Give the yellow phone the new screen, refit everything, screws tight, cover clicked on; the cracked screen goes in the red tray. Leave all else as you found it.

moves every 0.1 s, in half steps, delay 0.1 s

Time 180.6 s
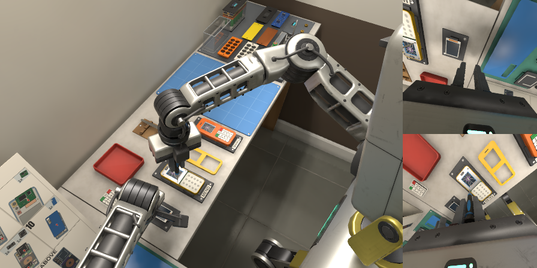C552 R492664349500600500597500524015e557597376 L472677317489598518453511413020e465606238

R501498498500620500500
R501500498500622500500
R500500500500614500500
R500500500500572500500
hold
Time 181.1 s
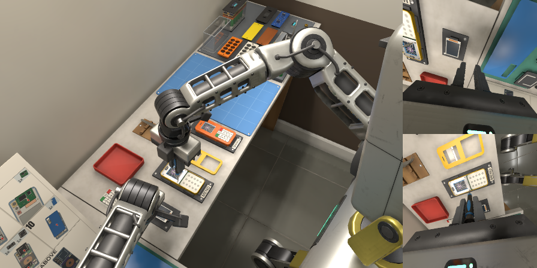C552 R492664349500600500569500427015e558592373 L472677317489598518453511413020e465606238

R500500500500504500500
hold
hold
R498502499
R498504499
R500508500
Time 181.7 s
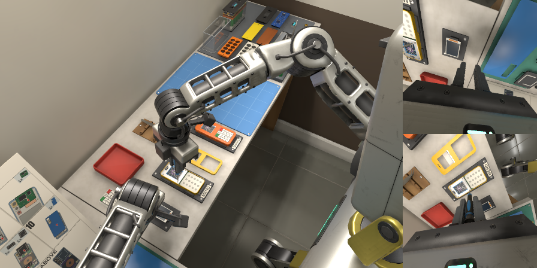C552 R492664349500600500565500424015e557592372 L472677317489598518453511413020e465606238

R500508500500492500500
R500506500500450500500
R500506500500406500500
R502506501500384500500
R502506501500378500500
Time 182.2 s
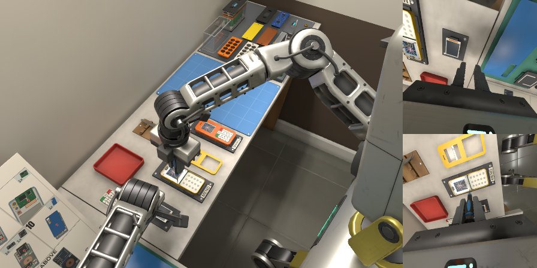C552 R491665349500600500592500460015e557596375 L473677317489598518453511413020e465606238

R500506503500376500500
R500506503501376498500
R500506503501378498500
R500506503500378500500
R500506503500376500500
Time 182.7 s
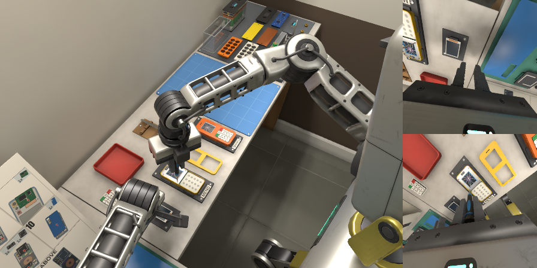C552 R491665349500600500576500565015e557601378 L473677317489598518453511413020e465606238

R499506502500376500500
R499506502501378498500e498514503
R499506502500378500500
R499506502500376500500
R499506502500376500500
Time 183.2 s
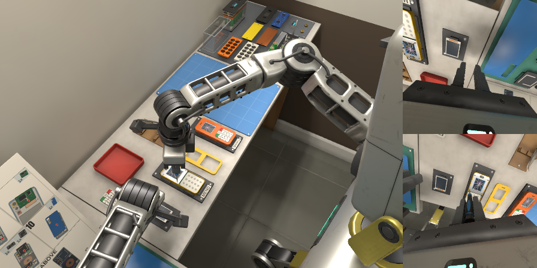C552 R491665349500600500464500593015e557606379 L473677317489598518453511413020e465606238

R500506500500378500500
R500506500500378500500
R500506500500378500500
R500506500500378500500
R502506501500376500500
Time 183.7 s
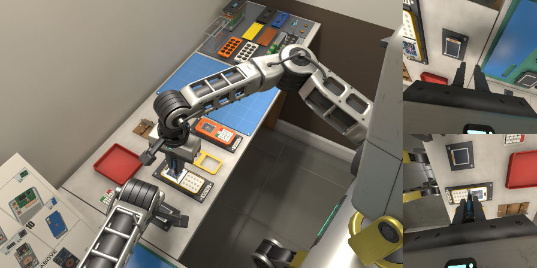C552 R491665349500600500402500520015e556610380 L473677317489598518453511413020e465606238

R502506501498376499500e499508502
R500506500498376499500
R500506500501378498500
R500506500500378500500
R502506501500378500500
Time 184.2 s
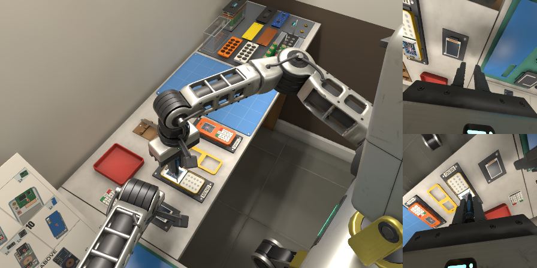C552 R491665348500600500439500421015e556612380 L473677317489598518453511413020e465606238

R502506501500376500500
R502506501500384500500
R502506501501426498500
hold
hold
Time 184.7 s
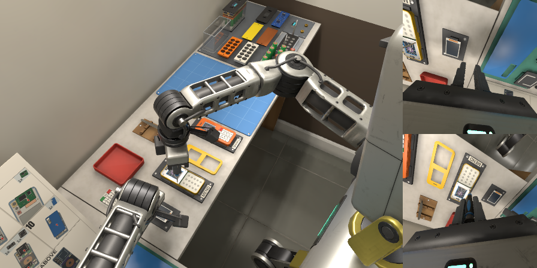C552 R491665348500600500522500403015e556614381 L473677317489598518453511413020e465606238

R500506503
R500504503
R500498503
R500488503500502500500
R500474500500518500500
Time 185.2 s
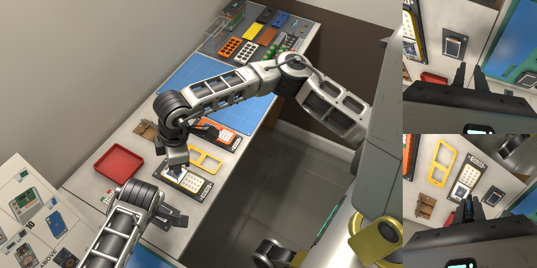C552 R491664349500600500522500403015e556613381 L472677317490598518453511413020e465606238

R502464501500540500500
R503456505500566500500
R507454513500586500500
R516466525500594500500e523472513
R526482538500596500500e532476523
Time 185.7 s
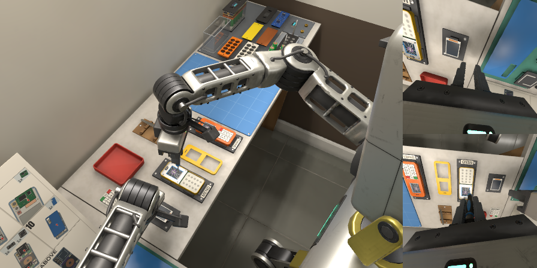C552 R493654351500600500461500408015e558607381 L472677317489598518453511413020e465605238

R531492545500596500500
R532496546500596500500 L502500504
R531496545500596500500 L511494522497500498500
R532496546500596500500 L523488542494502495489e502482558
R532498549500596500500 L535492562489502494500e505480586
